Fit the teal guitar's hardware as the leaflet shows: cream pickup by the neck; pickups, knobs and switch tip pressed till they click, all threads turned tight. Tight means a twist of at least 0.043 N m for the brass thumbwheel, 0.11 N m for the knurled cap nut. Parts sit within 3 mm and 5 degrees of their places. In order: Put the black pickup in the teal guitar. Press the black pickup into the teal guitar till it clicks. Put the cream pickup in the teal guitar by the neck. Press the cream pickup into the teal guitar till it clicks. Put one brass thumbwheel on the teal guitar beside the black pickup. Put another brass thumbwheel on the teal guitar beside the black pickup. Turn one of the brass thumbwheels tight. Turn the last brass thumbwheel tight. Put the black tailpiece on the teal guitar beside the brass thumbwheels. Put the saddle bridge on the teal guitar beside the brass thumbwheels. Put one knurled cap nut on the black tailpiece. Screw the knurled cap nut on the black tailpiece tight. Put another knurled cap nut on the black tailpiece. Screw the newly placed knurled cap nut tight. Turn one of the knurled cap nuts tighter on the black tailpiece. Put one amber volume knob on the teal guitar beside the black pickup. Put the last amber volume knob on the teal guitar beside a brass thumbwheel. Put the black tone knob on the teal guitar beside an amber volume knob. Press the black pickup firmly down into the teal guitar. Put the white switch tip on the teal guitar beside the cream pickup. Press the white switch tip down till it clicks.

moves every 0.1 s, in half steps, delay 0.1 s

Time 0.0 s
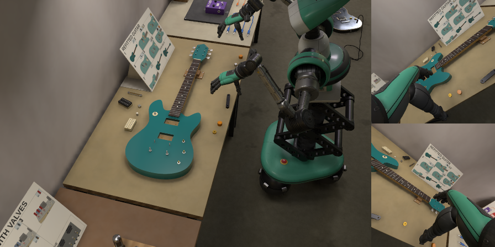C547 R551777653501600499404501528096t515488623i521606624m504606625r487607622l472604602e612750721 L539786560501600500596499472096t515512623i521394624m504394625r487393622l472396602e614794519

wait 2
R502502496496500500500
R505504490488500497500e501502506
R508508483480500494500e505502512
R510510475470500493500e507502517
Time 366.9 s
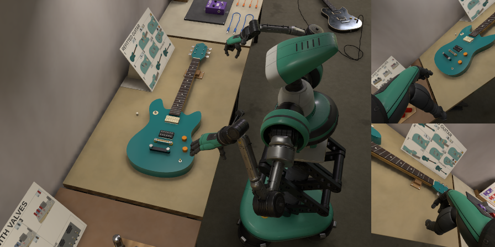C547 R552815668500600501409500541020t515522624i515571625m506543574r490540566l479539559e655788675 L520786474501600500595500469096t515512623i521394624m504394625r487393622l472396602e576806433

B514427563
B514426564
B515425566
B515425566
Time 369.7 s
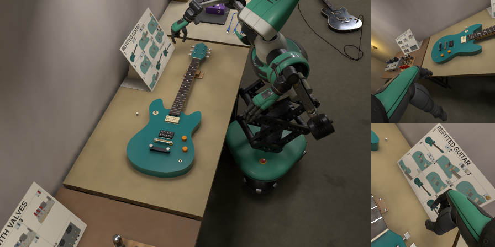C547 R483815703500600500402500480022t515521624i515573625m506543574r490540566l479539559e564788766 L570786524500600501595499531096t515512623i521394624m504394625r487393622l472396602e640806523

R501498602500504500500
R502500617500504498500
R501500623500504498500e554518505
R497500626500504500500e546520502
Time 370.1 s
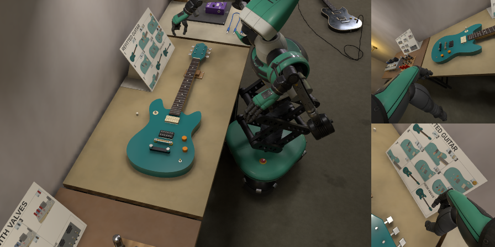C547 R483815726500600500402500483024t515520624i515574625m506543574r490540566l479539559e578792768 L570786524500600501595500531096t515512623i521394624m504394625r487393622l472396602e640806523

R489502624500504500500e528514501
R460508607e492500499
R428512584502502498500
R399518551502502500500
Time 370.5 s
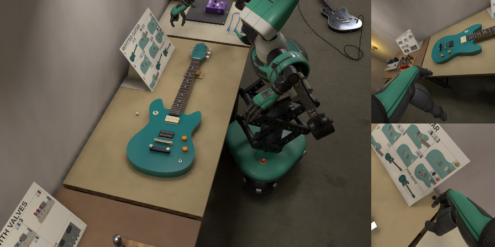C547 R478816746500600499401500484024t515520624i515574625m506543574r490540566l479539559e581793768 L570786524500600500595500531096t515512623i521394624m504394625r487393622l472396602e640806523

R383522526
R383534512
R389546506
R412560500
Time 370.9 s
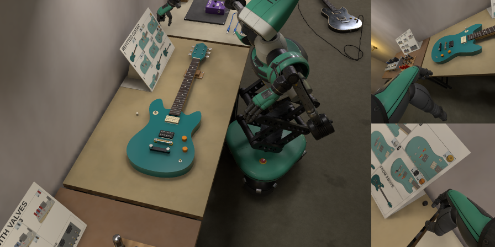C547 R453822753501600499401501485024t515520624i515574625m506543574r490540566l479539559e559788764 L570786524500600500595500531096t515512623i521394624m504394625r487393622l472396602e640806523

R438568496
R466558497
R486542497502500502500
R496524496
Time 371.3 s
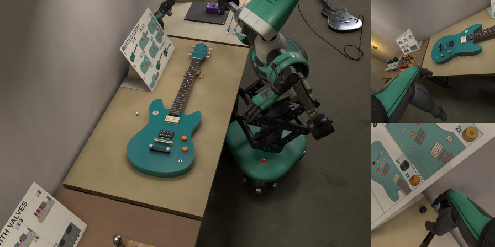C547 R444833753500600499401500485024t515520624i515574625m506543574r490540566l479539559e552787762 L570786524500600501595499531096t515512623i521394624m504394625r487393622l472396602e640806523

R500512496
R500504498
hold
hold
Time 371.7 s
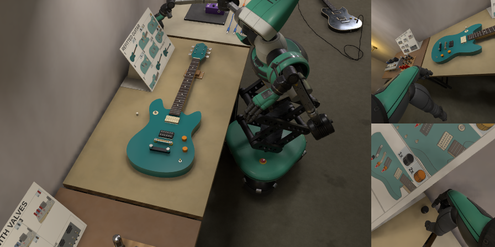C547 R444835752500600500401500485024t515520624i515574625m506543574r490540566l479539559e552788761 L570786524500600501595499531096t515512623i521394624m504394625r487393622l472396602e640806523

hold
R496506498
R490516497
R484528495
R483534492
